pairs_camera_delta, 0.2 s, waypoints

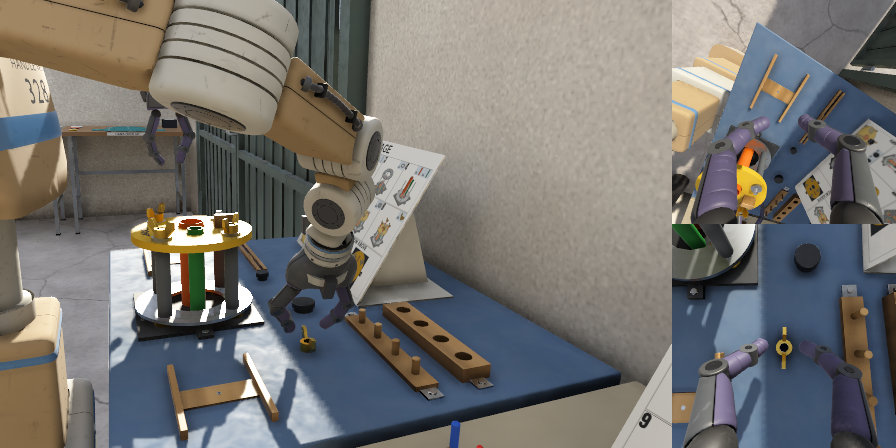R -40 141 771, -19 72 66, 95 -4 32, 36, tips 0 -27 146, 0 26 147. L -345 -140 1120, -3 97 24, 59 -18 79, 32, tips 0 25 146, 0 -24 147. Base. Camera 367, 3 -97 -24

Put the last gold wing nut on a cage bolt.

R: position x=-1 y=+19 z=+4 rotation rx=+0.3 ry=+0.1 rz=-0.3 grip=-1 thumb thumb_x=+0 thumb_y=+0 thumb_z=+0 index index_x=+0 index_y=+0 index_z=+0 | L: position x=+0 y=+0 z=+0 grip=+1 thumb thumb_x=+0 thumb_y=-1 thumb_z=+0 index index_x=+0 index_y=+0 index_z=+0 | base forward=+0 left=+0 turn_left=+0.0
